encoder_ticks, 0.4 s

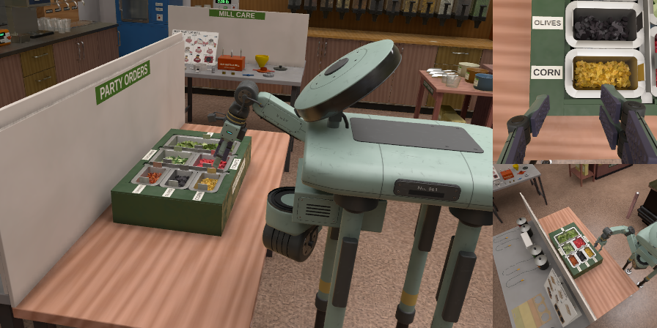R joints 117 101 -55 109 -68 98 1, 488 -354 243, 34 -3 -94, -1 -100 3, 59. Torso joints 569. Base. Camera 218 996 829, 12 -91 -40, -99 -15 5
3380,3196,1419,3294,1272,3163,2062,59,569,0,0,2048

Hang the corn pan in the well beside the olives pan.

3405,3193,1438,3297,1288,3180,2049,60,569,0,0,2048
